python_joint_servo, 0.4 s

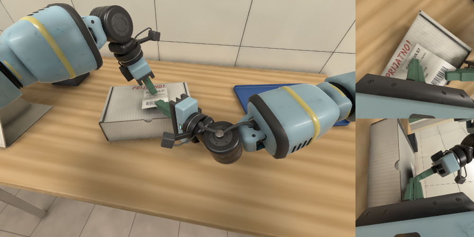R joints 133 34 -119 124 -14 -56 23, 577 -28 904, 83 53 -13, 10 9 99, 0. L joints 130 7 -89 55 103 -76 -27, 664 -10 898, 10 -34 -94, -96 -29 0, 0. Torso joints 294. Base. Head -10 45. Camera 227 -14 1198, 70 -12 -71, -17 -98 0
right.servo_j([2.330, 0.597, -2.084, 2.162, -0.248, -0.985, 0.403])
right.gripper.move(0.000)
left.servo_j([2.270, 0.128, -1.551, 0.952, 1.791, -1.334, -0.467])
left.gripper.move(0.000)
torso.move(0.294)
base.move(0.000, 0.000, 0.000)
head.move(-0.176, 0.785)

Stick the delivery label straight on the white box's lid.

right.servo_j([2.336, 0.598, -2.081, 2.165, -0.239, -0.984, 0.399])
right.gripper.move(0.011)
left.servo_j([2.263, 0.125, -1.554, 0.946, 1.789, -1.332, -0.470])
